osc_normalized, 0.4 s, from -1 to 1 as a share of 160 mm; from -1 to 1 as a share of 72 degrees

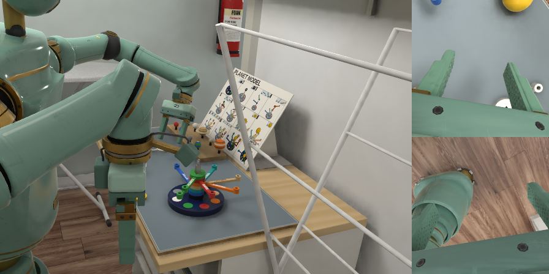R 338 -367 245, 0 0 -100, 0 -100 0, 110. L 454 379 97, -28 -42 -86, -82 57 -1, 62. Base. Camera 353 -890 601, 16 92 -36, 99 -15 7

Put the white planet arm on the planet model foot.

[0.000, 0.000, 0.000, 0.000, 0.000, 0.000, -1.00, -0.109, 0.505, -0.113, 0.001, 0.000, -0.073, -0.13, 0.000, 0.000, 0.000]
